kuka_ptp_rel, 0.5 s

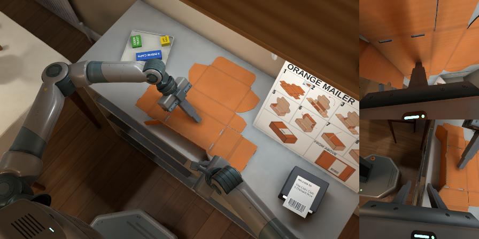R joints 90 53 -90 129 -85 61 -18, 486 -120 38, 5 49 -87, 100 2 7, 55. L joints 79 32 -80 91 104 -60 -37, 655 2 20, 1 -65 -76, 100 1 0, 0. Torso joints 551. Base. Camera 263 -349 1263, 26 30 -92, 60 -80 -9

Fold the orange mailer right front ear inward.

R: PTP_REL {A1 -0.44, A2 -2.23, A3 0.19, A4 -9.70, A5 4.85, A6 2.39, A7 -7.88}
L: PTP_REL {A1 -0.15, A2 -0.01, A3 -0.06, A4 -0.02, A5 -0.10, A6 0.12, A7 -0.07}
L: GRIP(0.1)
SET_torso({t1 2.0})
